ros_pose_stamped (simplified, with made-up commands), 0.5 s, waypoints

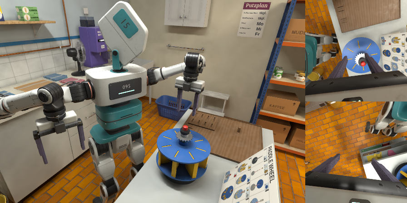R 328 -383 260, 0 0 -100, 0 100 0, 128. L 442 177 335, 1 -1 -100, 93 36 0, 70. Base. Camera 974 -443 768, -72 54 -44, 59 80 3
right_pose: {position: {x: 0.3277, y: -0.3829, z: 0.2605}, orientation: {x: 0.000, y: 1.000, z: 0.001, w: 0.000}}
right_gripper: {position: 0.1280}
left_pose: {position: {x: 0.4424, y: 0.1767, z: 0.3346}, orientation: {x: 0.565, y: 0.825, z: -0.001, w: 0.004}}
left_gripper: {position: 0.0699}
base: {forward: 0.0000, left: 0.0000, turn_left: 0.000}

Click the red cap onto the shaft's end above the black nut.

right_pose: {position: {x: 0.3278, y: -0.3830, z: 0.2603}, orientation: {x: 0.000, y: 1.000, z: 0.000, w: 0.000}}
left_pose: {position: {x: 0.3968, y: 0.2344, z: 0.3427}, orientation: {x: 0.565, y: 0.825, z: 0.001, w: -0.001}}
base: {forward: 0.0001, left: 0.0000, turn_left: 0.000}
